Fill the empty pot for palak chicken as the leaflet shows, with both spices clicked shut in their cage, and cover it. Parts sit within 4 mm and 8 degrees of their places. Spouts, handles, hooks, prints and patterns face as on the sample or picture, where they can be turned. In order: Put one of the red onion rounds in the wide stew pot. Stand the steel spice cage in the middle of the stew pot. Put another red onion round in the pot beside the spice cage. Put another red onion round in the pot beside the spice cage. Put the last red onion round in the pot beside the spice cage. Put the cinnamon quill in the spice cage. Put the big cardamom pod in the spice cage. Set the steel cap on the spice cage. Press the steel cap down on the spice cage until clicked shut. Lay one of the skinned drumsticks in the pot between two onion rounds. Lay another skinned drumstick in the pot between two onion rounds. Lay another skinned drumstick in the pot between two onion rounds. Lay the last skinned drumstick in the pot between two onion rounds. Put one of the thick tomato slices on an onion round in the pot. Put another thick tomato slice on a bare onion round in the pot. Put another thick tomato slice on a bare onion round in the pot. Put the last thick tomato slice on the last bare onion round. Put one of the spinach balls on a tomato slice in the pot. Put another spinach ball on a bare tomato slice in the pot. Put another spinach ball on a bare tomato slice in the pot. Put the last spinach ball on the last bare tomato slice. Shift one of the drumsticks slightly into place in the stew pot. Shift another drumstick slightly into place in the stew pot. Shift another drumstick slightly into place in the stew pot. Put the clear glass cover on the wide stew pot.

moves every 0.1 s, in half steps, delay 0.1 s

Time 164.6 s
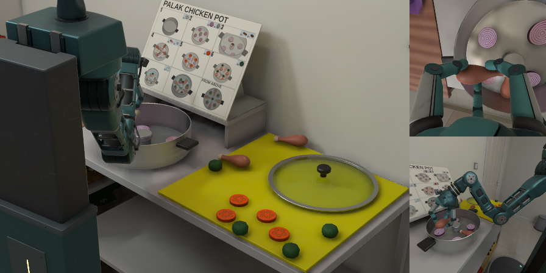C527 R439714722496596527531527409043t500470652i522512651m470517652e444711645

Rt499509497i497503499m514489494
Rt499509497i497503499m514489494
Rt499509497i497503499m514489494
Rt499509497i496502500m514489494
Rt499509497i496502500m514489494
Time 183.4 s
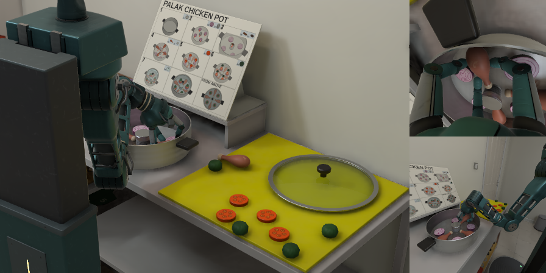C527 R474734695527594520404528495044t500469652i529517652m478513650e441722628

Rt500499500i501500500
Rm499501500
Rt500499500i501501500m498501500
Rt500498500i501501500m497502500
Rt500497500i502501500m496502501
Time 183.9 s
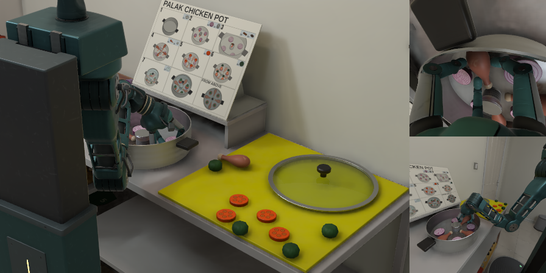C527 R474737695527594520404528495048t500467652i532518652m477513650e441722626

Rt500495500i504502500m492504501
Ri502501500m492504502
hold
Ri499499500m496502501
hold
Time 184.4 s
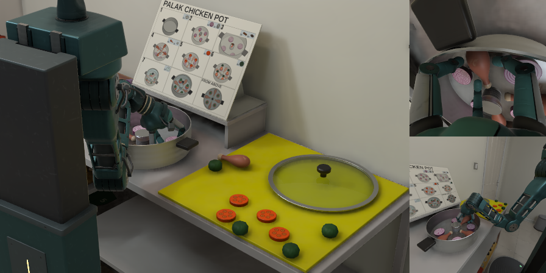C527 R474737695527594520404528495060t500461652i534520652m469518652e441722626

hold
hold
R500490500e501488498
R500474500e501472498
R500458500e500460500
R498450499e501456503
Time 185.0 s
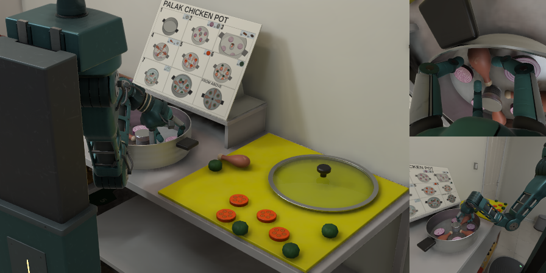C527 R474734695527594520404528495061t500461652i534519652m467519652e441719627

R500450500e500456504
R500456500e501458503
R500460500e500460500
R500462500e501460498
R500468500e500462496
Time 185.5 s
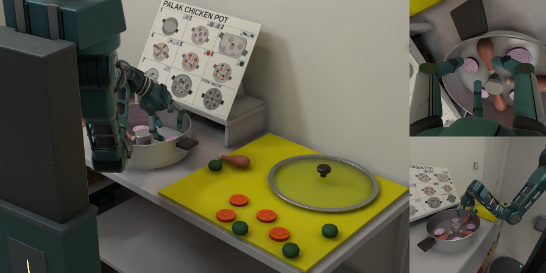C527 R474721695527594520404528495061t500461652i534519652m467519652e441707627

R500482500e501474494
hold
hold
hold
hold
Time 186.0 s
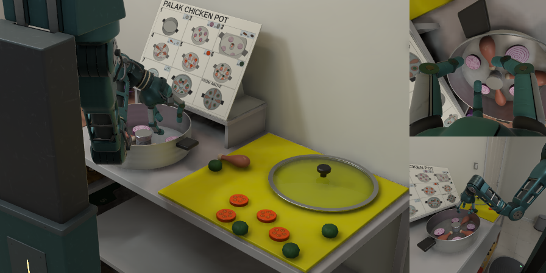C527 R474717695527594520404528495061t500461652i534519652m467519652e441702626

R518496494499502502500t500499500i501501500m498501500
R537494485499504502500t500498500i502501500m497502500
R560490478497508501500t500498500
R577488474495508501500
R587488473492506502500t500499500
